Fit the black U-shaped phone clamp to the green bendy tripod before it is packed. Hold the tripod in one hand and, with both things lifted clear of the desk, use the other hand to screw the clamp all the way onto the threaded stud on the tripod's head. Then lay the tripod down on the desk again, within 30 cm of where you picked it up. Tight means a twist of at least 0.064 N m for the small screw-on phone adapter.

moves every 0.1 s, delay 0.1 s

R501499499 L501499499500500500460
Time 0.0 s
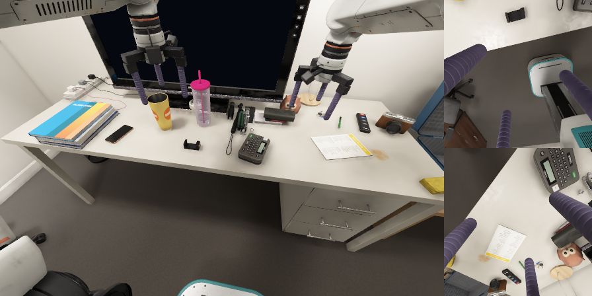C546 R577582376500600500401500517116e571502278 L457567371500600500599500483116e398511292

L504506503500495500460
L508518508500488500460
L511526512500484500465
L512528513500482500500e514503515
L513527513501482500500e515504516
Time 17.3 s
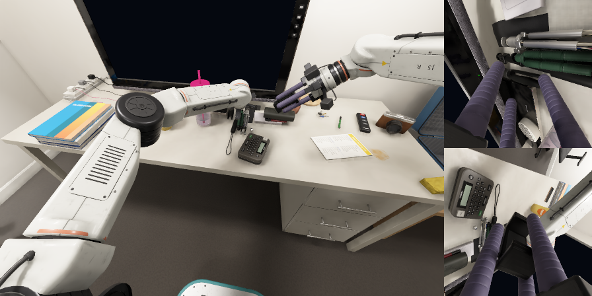C546 R550582380427567512453463419041e613520276 L524629449511571570489571430058e450564335

hold
R498498499
hold
hold
hold
L499506499500499500467
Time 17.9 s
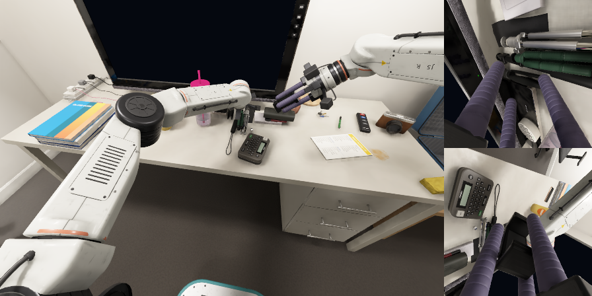C546 R549582380427567512453463420041e613520276 L524629449511571570489571430058e450564335

L498514500
L499516500
L499513500
L499511499
L499509499
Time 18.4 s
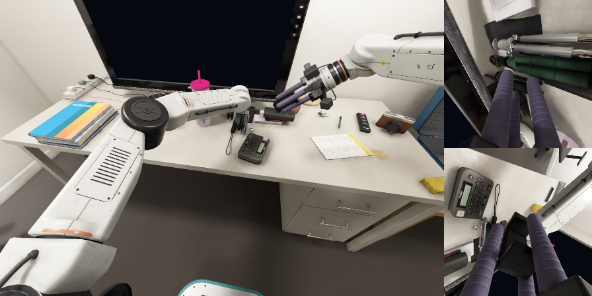C546 R550582380427567512453463420041e613520276 L524637450510571570490571430025e452568335

L499507499
L499506499
hold
L499500498
hold
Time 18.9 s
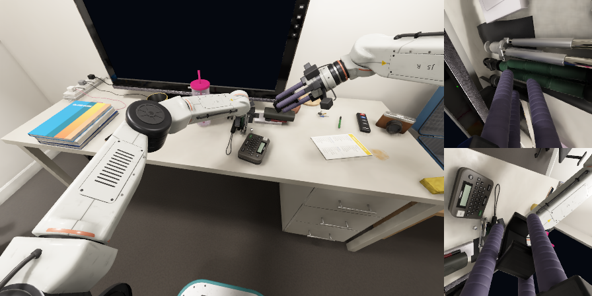C546 R550582380427567512453463420041e613520276 L524640450510571570490571430025e453569335

hold
hold
hold
L500499498
L502500498
L503501498
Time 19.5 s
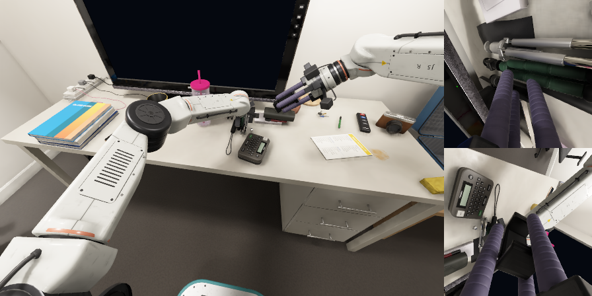C546 R550582380427567512453463420041e613520276 L524640450510571570490571430025e453570335

L504501498
L504501498
L504501498
L504501498
L504501497
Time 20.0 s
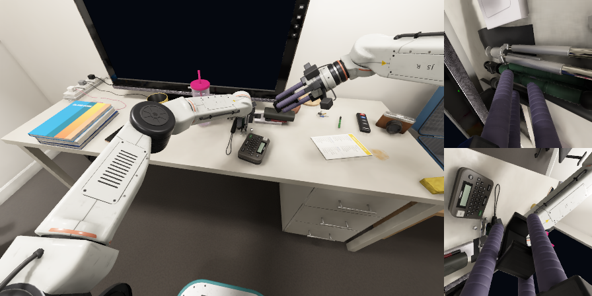C546 R550582380427567512453463420041e613520276 L527641450510571570490571430024e456570335

L504502497
L504502498
L503503498
hold
hold
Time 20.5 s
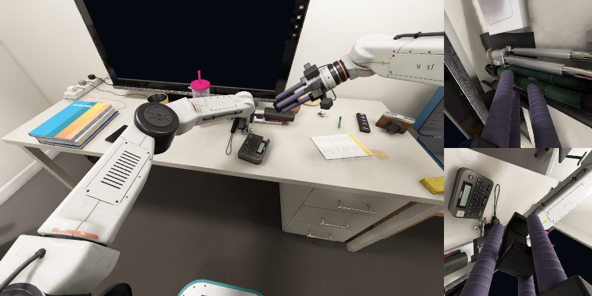C545 R550582380427567512453463420041e613520276 L529641450510571570490571430024e457571335

hold
L500502498500500500489
hold
hold
hold
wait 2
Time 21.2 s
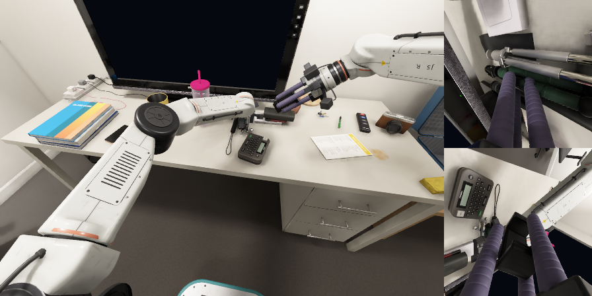C546 R550582380427567512453463420041e613520276 L529641449510571570490571430016e457571335

R499499499506495499500 L499494499500500500507
R498499499512490498500 L498486499
R499499499513489497500 L497476497
R499498499512489497500 L495471492
R498498498512489498500 L491472484e482482501
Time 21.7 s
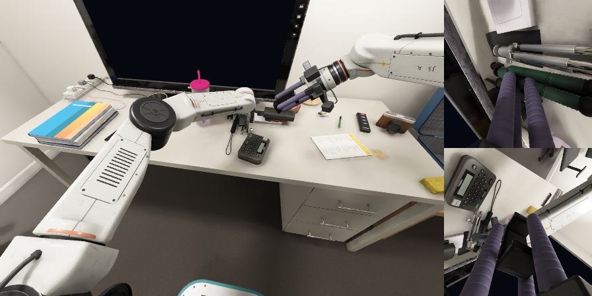C546 R549582380427567512468483407041e615521276 L528631447510570570490571430016e454565334

R498499499512490498500 L488479479e476482500
R499499499508494499500 L492489485e487490500
L497496494e499499500
Le504505501
hold
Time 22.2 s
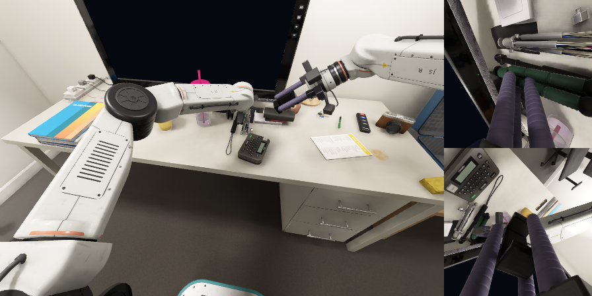C546 R549582380427567513475492403041e617523275 L526628442510571570490571430016e447558334

hold
L499498498500500500500
R499499499501498499500 L497498496
R499499499505494498500 L489499488500503500500
R498499499509490498500 L480500479499506500500
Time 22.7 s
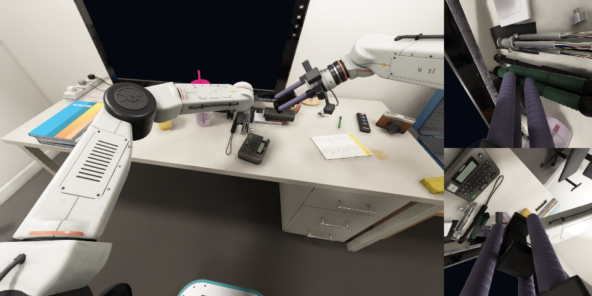C546 R549582380427567512481497402041e616523276 L523628439512571570488571430016e443557334

R498498499512488498500 L473499473499508500500e457492497
R498498499513488498500 L470500468498508501500e453494494
R499499498513489498500 L469501466498509500500
R499500498512489498500 L469501466498509500500
R499499499512489498500 L469502466498509501500
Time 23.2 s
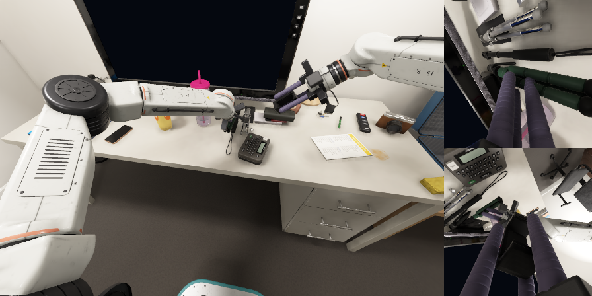C546 R549582380427567512502519402041e619527277 L509628423521572566478569431016e417551329

R500499499513489497500 L469505467498509501500e456503485
R500499499513489497500 L469510467498508500500e459508485
R499499499512489498500 L471514468498507500500e463509484
R500499499512489498500 L475517472499506501500
R501499499512488498500 L479519477499504501500
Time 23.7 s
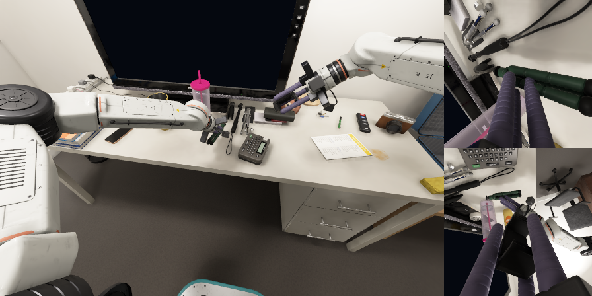C546 R550582380427567512526543414041e622529277 L492636405530574560467567434016e395554320

R500499499512488498500 L485519484499503500500
R500500499512489498500 L492518491
R500499499513489498500 L497515496
R500499499512490499500 L499511498
R500499498507494499500 L500505499
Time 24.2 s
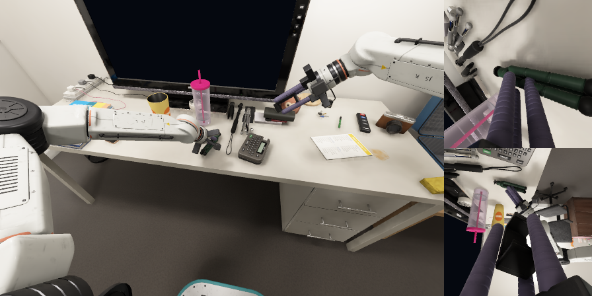C546 R550582380427567512544559432041e624533277 L489644402531574559465567434016e391558318

L500500499
hold
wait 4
L501499499
hold
R501498499
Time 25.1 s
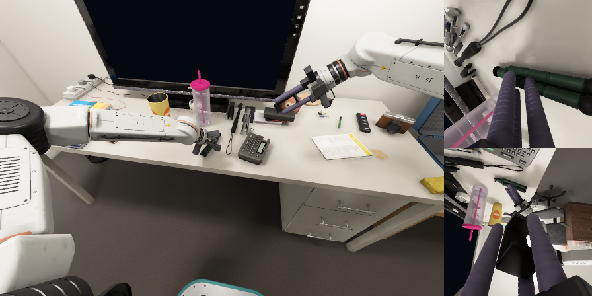C546 R549582380427567512544560433041e624533277 L489644402531574559465567434016e391558318

hold
R500499499 L500499499500500500534
R499499499503497500500
R500499499509492499500
R501499499512490498500 L500493499499498500500
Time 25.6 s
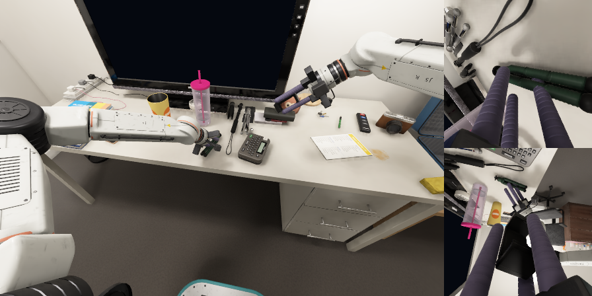C546 R550582380427567512548563439041e624534277 L489644402531575559465567434050e391558318

R500500498512489498500 L499483498498495499500e502494500
R500499498513489498500 L499481497496491498500e505491501
R500499498513489498500 L497489497493487498500e509492504
R500498499512489498500 L497494497492485498500e513491506
R500500500512489498500 L498496497492485498500e514491506
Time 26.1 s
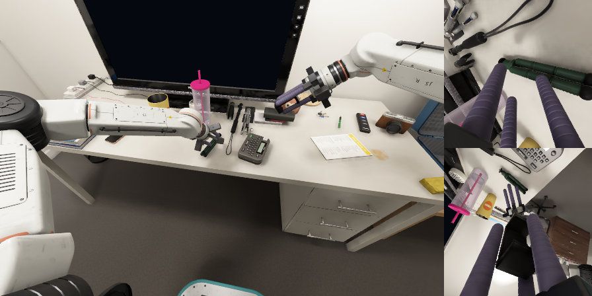C546 R550582380427567512562573471041e626537278 L488638401521580556484560421050e394553319

R500499499512488498500 L498497496492485498500e514492506
R500499498513488498500 L497497496492485498500e514492506
R499498499513489498500 L497497496492485498500e514492506
R499499499512489498500 L497498495492485498500e515493506
R500499499512489498500 L498498495492485498500e515495506
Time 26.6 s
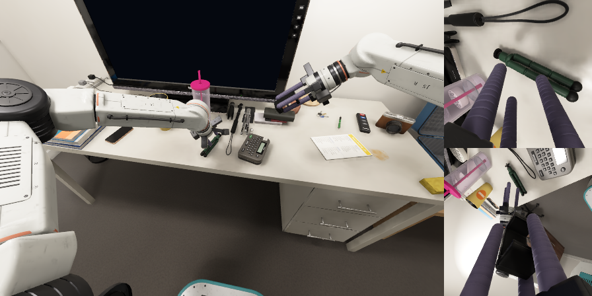C546 R550582380427567512567574500041e627541278 L487637399511587549508548413050e400549321

R500500499513489498500 L498498496492484498500
R499499498513489498500 L498498496492484498500
R500498498512489498500 L498498495492485498500
R500498499512489498500 L498498495492485498500
R500500499513489498500 L498498496492485498500
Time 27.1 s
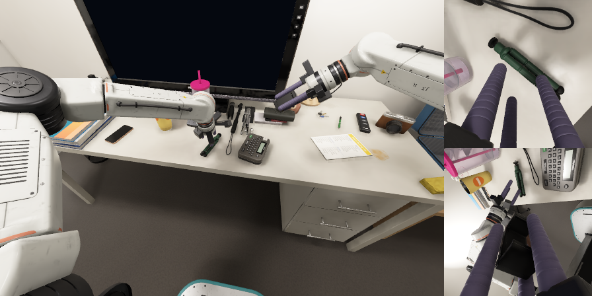C546 R550582380426567512567568532041e629544279 L486637397502593537537534413050e407545323

R499500499513489498500 L498498495492485498500e511500505
R499499499512489498500 L498498495492485497500
R499498499512489497500e501515506 L498499495492485497500
R499499499512488497500e502524508 L498498495492485498500
R499500498512489498500e503531510 L499498495492486498500
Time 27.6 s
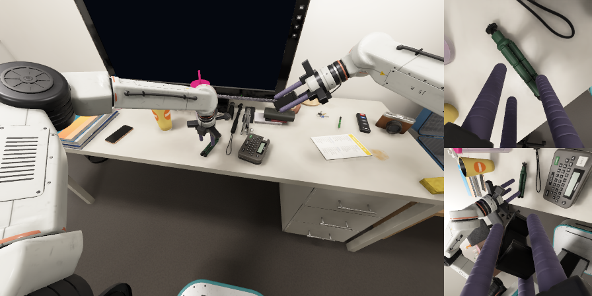C546 R550582380427567512559553561041e630550280 L485636395498598522562518424050e411543324

R499499498511490499500e502535511 L499498496493487498500
R500499499509492499500e500534510 L499499496493488498500
R501499500505496499500 L499498495493487498500
R500499499 L499498495492486498500
L499497495492485498500
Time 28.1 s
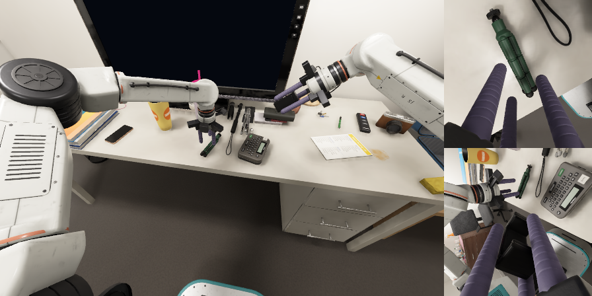C546 R550582380427567512552544573041e631562282 L485636392499600506582504443050e415542325

L499498495493486498500
L499498496496491499500
hold
L500499499
hold
L499501499500500499480
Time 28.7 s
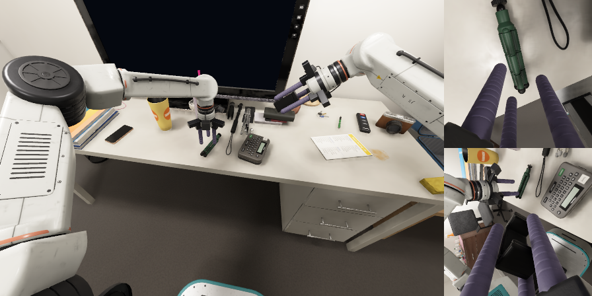C546 R550582380427567512552544573041e631562282 L485635392500600501588501452050e417542326

L500507499
L500513498499500500500
L500516498e504513506
L500515499
L500512499
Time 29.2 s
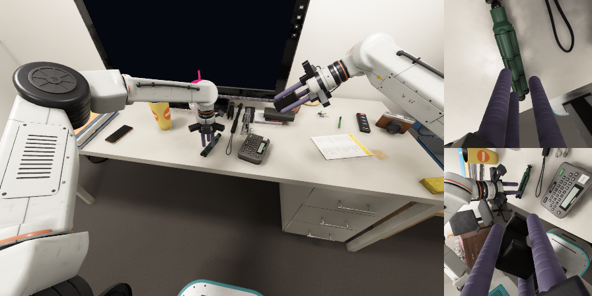C546 R550582380427567512552544573041e631562282 L485642391500600499588500452030e417546327

L500509499
L500508499
L499506499
L499503499
hold
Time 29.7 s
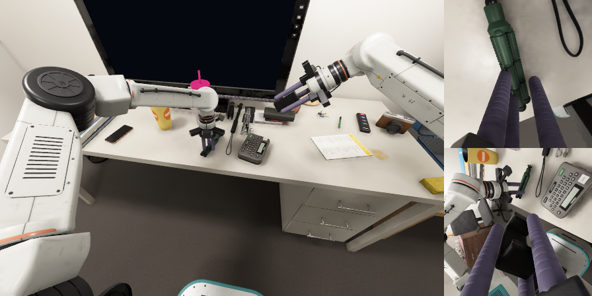C546 R550582380427567512552544573041e631562282 L485647391500600499588500452030e418547328

hold
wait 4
L498500499
hold
L499501499
hold
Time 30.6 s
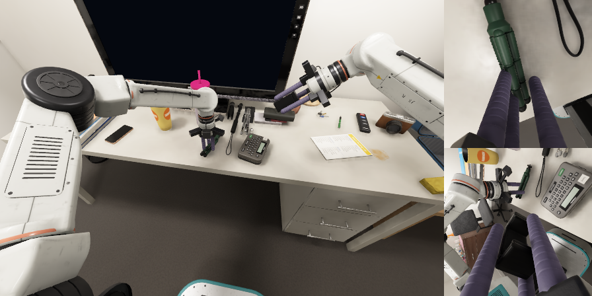C546 R550582380427567512552544573041e631562282 L485647391500600500588500452030e418547328

hold
L499501499500500500487
hold
hold
hold
hold
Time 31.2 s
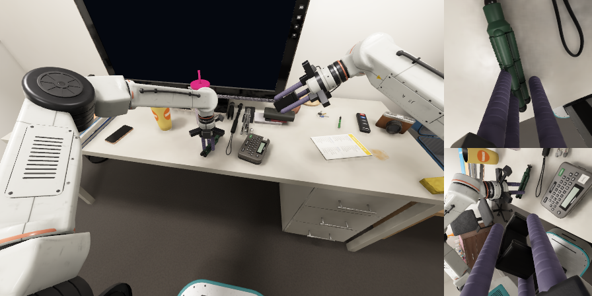C546 R550582380427567512552544573041e631562283 L485647391500600499588499452030e418548328

hold
L499501500
hold
L499501500500500500496
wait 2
L499494500
L499486500
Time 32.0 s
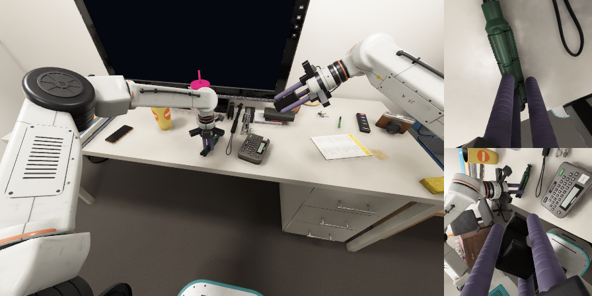C546 R550582380427567512552544573041e631562283 L485647391500600499588499452021e418547328

L500476499501502499500
R498498498 L499471498502504497500e490494495
R494498499 L498473499503508494500
R489499500e494504508 L497479500504513492500
R486499502 L497483500504515491500
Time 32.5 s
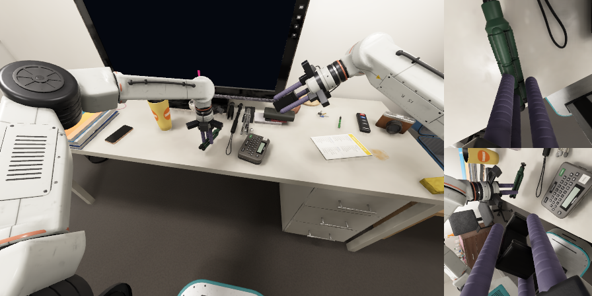C546 R548582380427567512552544573041e630563284 L484634391506600503583496444021e409544324

R485499502 L497486500504515491500
R485499501 L497488499504514491500
R484500501501500500500 L498488499504514491500
R482499502 L498489498504515491500
R481499502 L498490498504515491500
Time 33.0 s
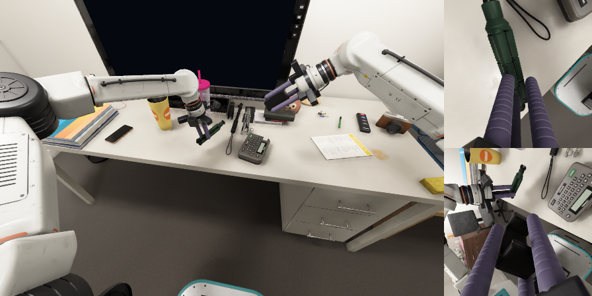C546 R540582381427567512552543574041e627562287 L483627392524597506562489422021e397549319

R481499502 L497490499505514491500e482519495
R481499502 L498490499505514491500e484518495
R481498502 L498490498504515491500
R481498502 L498490498504515491500
R482499502 L498490498504514491500
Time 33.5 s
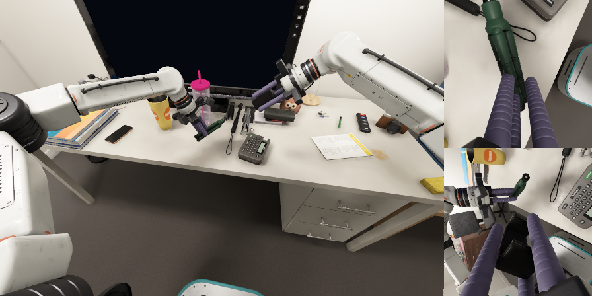C546 R529582383427567512552543574041e622561292 L482622391542591505535488407021e388556315

R483499502 L497490498504514491500
R483499501 L498490498505515491500
R485499501 L498490497505515491500
R486499501 L498490497504515491500
R488499501 L497490497504515491500
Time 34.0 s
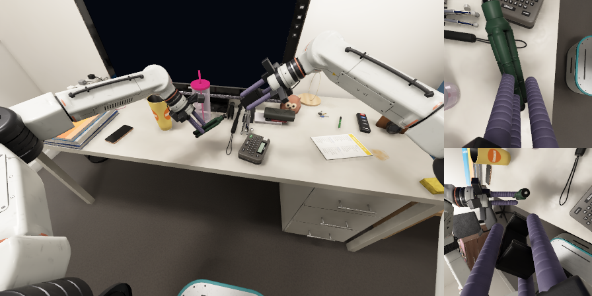C546 R520582385427567512552543574041e618559295 L481617390557582498506494400021e384562313

R490499501 L497490497504514491500
R491499500 L498490497504513491500e502512504
R495498499 L499493498502508495500e503510504
Re497504503 L500497498501503498500
hold
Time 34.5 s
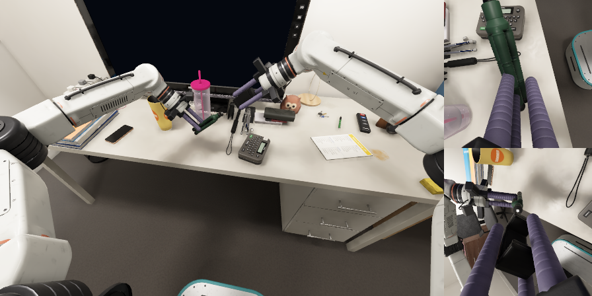C546 R515582385427567513552543574041e616559297 L480613390566574489484501401021e383567313

hold
hold
hold
L502499499
hold
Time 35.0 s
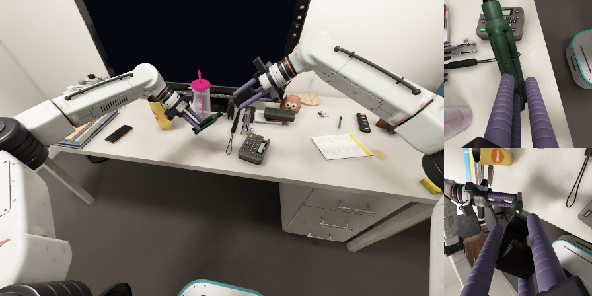C546 R515582385427567513552543574041e616559297 L480613390567574490484501401021e383567313

hold
hold
R491507500500499499500
R482515502499498499500
R479517502499499499500
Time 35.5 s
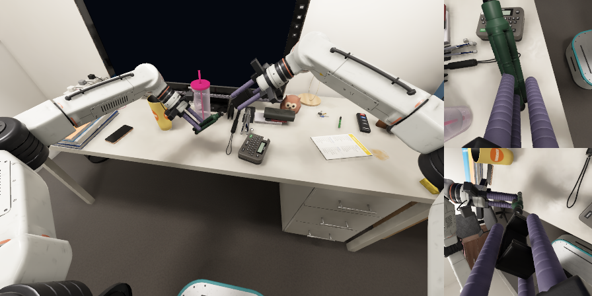C546 R510586386427568510551543574041e612560299 L480613390566574490484501401021e383567314

R483514502500500499500
R488511500
R491508499500500500500
R496504499
hold
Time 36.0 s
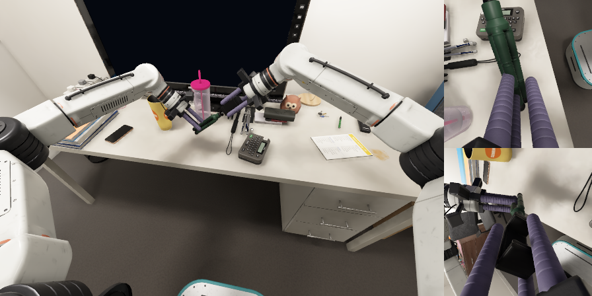C546 R504591387428569510551543574041e609562302 L480613390566574490484501401021e383567313

R501499499
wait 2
R499500499
R497502499500501500500
R497503500
R497502499
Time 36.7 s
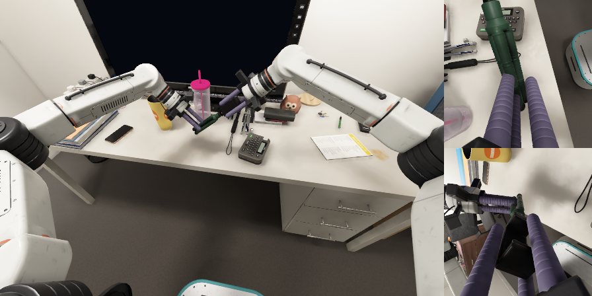C546 R503592387428569511552543574041e608562302 L480613390567574490484501401021e383567314

R498501499
R498501499
hold
hold
hold
R499500498486513503500
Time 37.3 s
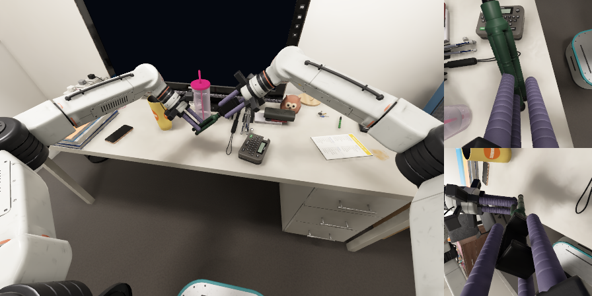C546 R503593387428569511552543574041e608562302 L479614390566574490484500401021e383567313

R499499499472526505500
R499499499467531505500
R499499498466532505500
R499499498466532505500
R499499499466532505500 L503497498
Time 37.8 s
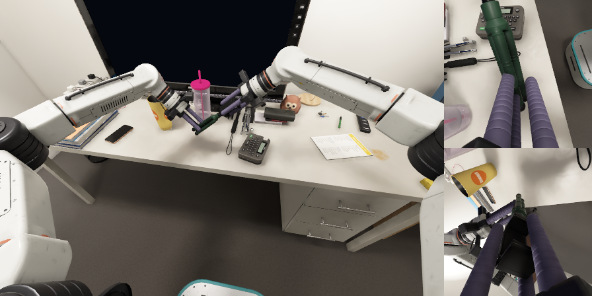C546 R503593388428568511568573492041e607553301 L480614390566574490484500401021e383567313

R499499499465532505500e492487500
R500499499465533506500
R500499499465532506500 L502497498500501500500
R500499499465532506500
R500499499466532505500
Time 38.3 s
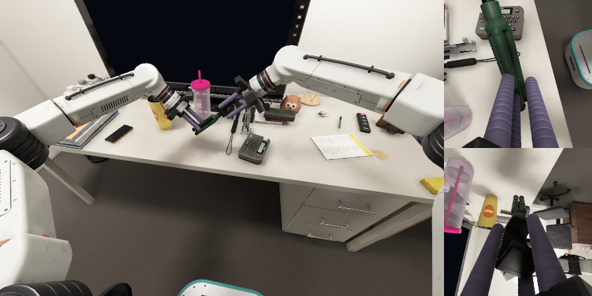C546 R503593388428568511536550422041e604543299 L480614389566574489484500401021e383567314

R500499498466532505500
R500499498465533505500
R500500499464534506500
R501500499464534506500 L502498499
R501500498465533505500
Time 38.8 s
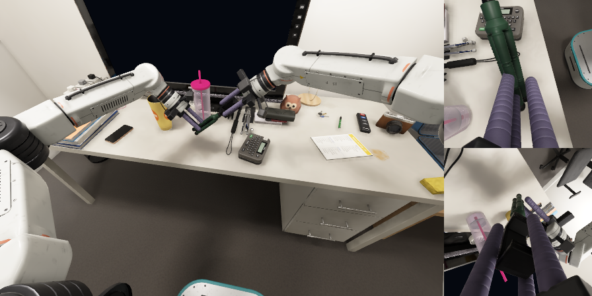C546 R503593388428568511473487404041e599533297 L480614390566574489484500401021e384567314

R500499498465533505500
R500499498464533506500
R500500498465533506500
R501500498466532505500
R501499497466532505500
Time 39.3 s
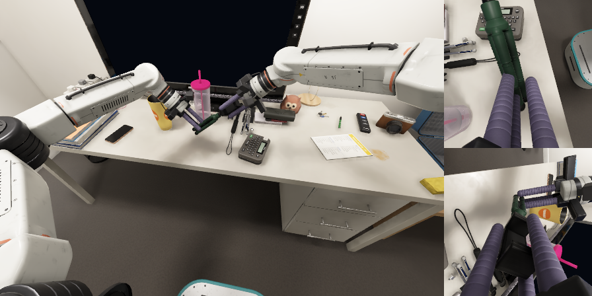C546 R503593388428568511433435465041e592525295 L480613390566574489484500401021e384567314

R501499497466532505500
R500499498466531505500
R500499498467531505500
R500499498467531505500
R500499498467531505500
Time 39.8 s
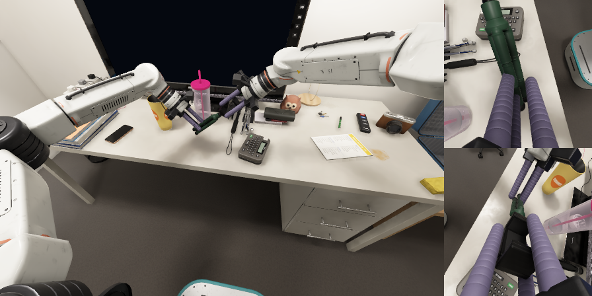C546 R503593387428569511449437559041e585519293 L480613390566574489484500401021e384567314

R500498498468531505500
R500498498468530505500
R501498498468530506500
R501499498469530505500
R501498498469529505500
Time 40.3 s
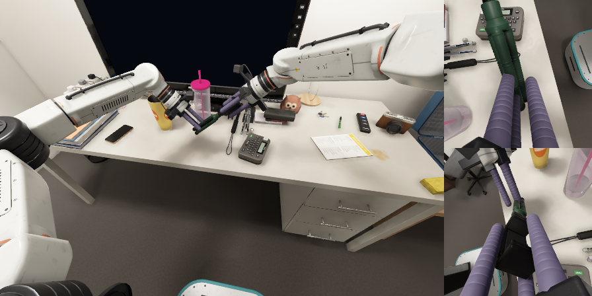C546 R503593387428568511496480598041e577515291 L480613390566574489484500401021e384567314

R500498498469529505500
R500498499469529504500e482497501
R500498499470529504500e471495500
R501499499471528504500e468496499
R501498499481519503500
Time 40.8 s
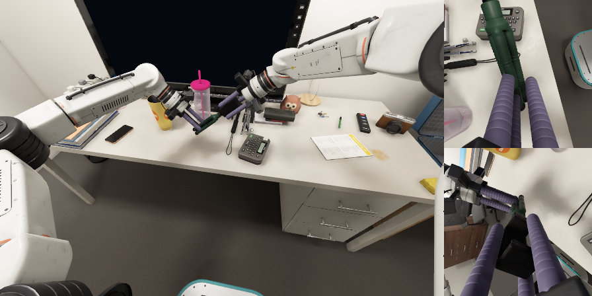C546 R503592387428568511548538579041e566511290 L480613390566574489484500401021e384567314

R502498499493507501500
hold
R502499499
hold
hold
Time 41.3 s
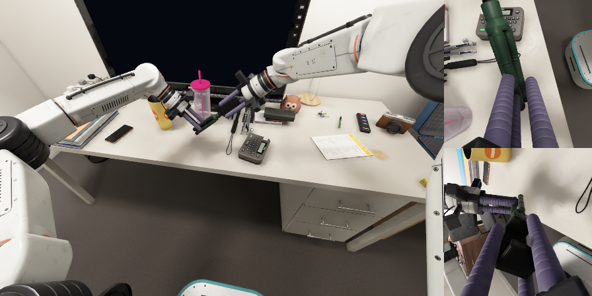C546 R503592387428568511552543574041e565511289 L480613390566574489484500401021e384567314

R503497498
hold
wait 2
L501499499
hold
hold
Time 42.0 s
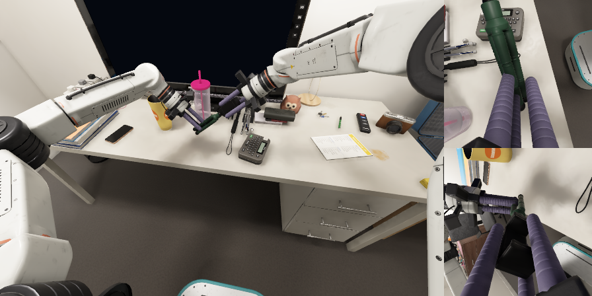C546 R504592387428568511552543574041e565511289 L481613390566574489484500401021e384567314

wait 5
L501499499500500500540
L501499499500500500540
L500499499500500500540
L501498498500500500532
L501498498
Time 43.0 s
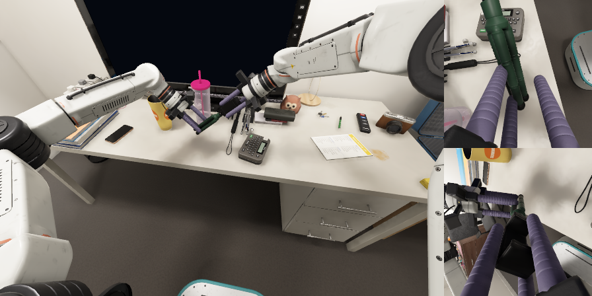C546 R504592387428569511552543574041e565511289 L481613390567574489484500401064e384567314

hold
hold
L502497498496504501500
L504495498491508502500
L506494498489510502500
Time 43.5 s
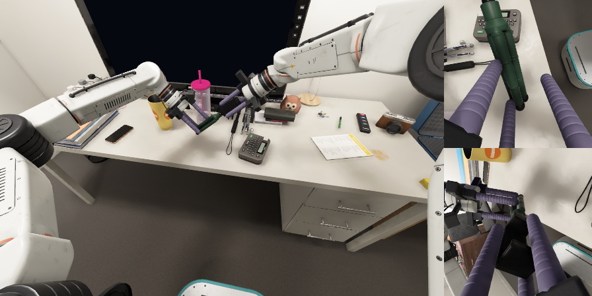C546 R504592387428569511552543574041e565511289 L481612389565574480478493403064e389566318

L506493498489510501500
L507492497488510501500
L507493496488510502500
L510494494489510502500
L513494493489510502500
